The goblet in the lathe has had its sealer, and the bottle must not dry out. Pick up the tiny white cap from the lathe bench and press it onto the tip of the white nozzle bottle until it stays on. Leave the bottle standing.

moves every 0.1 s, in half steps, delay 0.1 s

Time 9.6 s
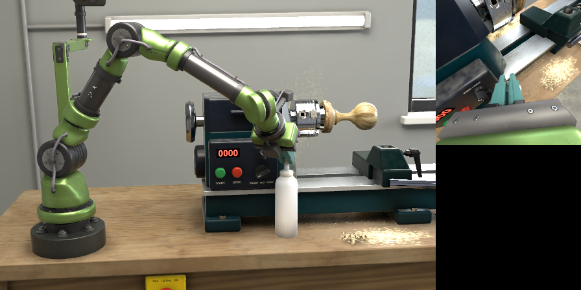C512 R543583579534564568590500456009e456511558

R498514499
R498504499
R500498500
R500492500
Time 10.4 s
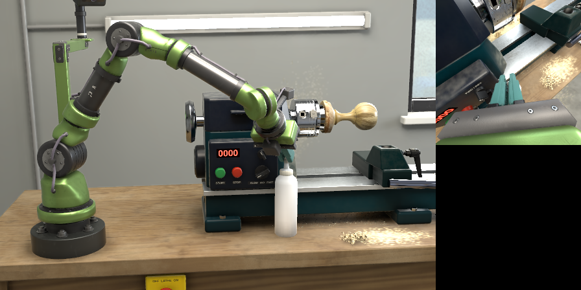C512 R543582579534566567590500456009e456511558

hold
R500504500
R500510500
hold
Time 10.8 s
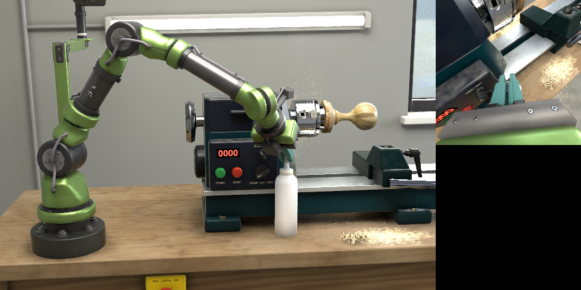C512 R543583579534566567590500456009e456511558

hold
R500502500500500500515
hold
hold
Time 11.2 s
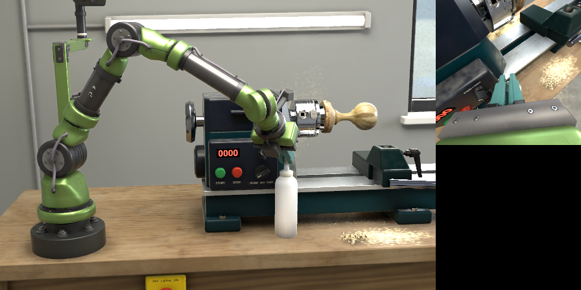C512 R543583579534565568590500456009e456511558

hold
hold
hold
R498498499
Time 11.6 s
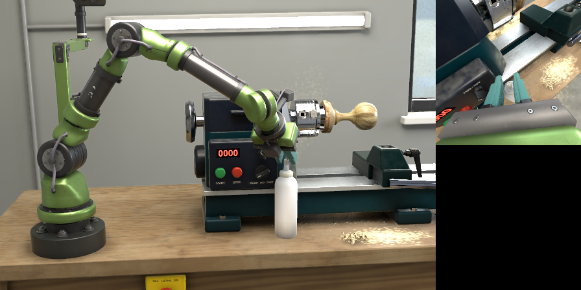C512 R543583579534566568590500456024e456511558

R495486491
R491472480
R486460467
R480454458
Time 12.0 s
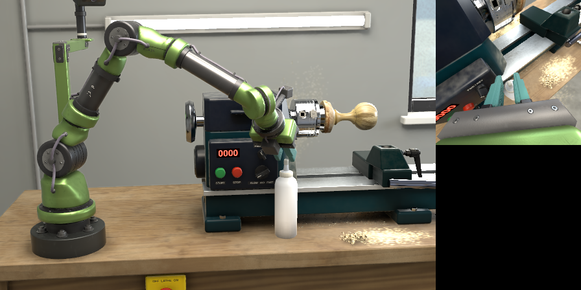C512 R542580577534566568590500456024e454510558

R479452457
R479458459
R483466468
R488474474
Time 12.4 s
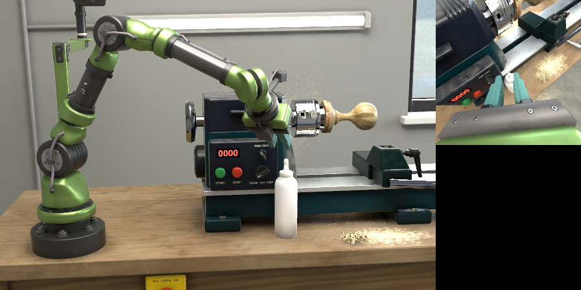C512 R537570567534566567590500455024e449508556

R494484485
hold
hold
hold
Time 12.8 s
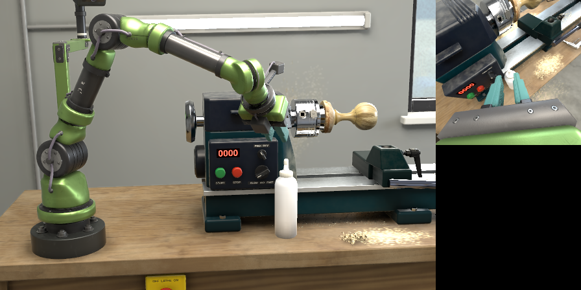C512 R536567565534566568590500456024e448507555

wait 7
R498500499
hold
R500500500
hold
hold
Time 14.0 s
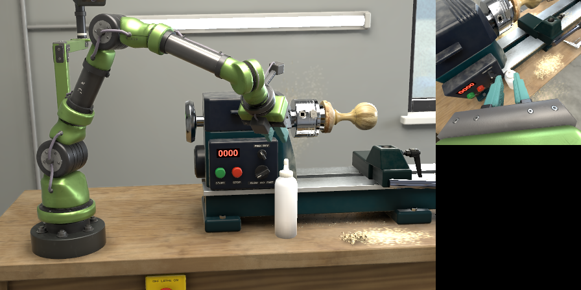C512 R536567564534566568590500456024e448507555

hold
hold
hold
hold
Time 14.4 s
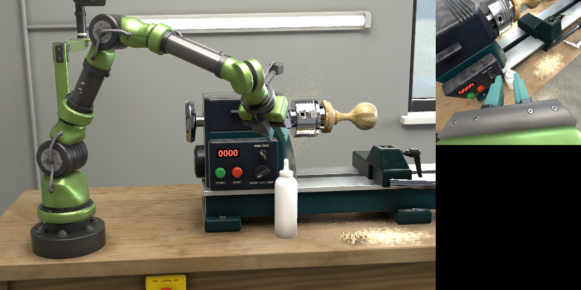C512 R536567565534566568590500456024e448507555

done
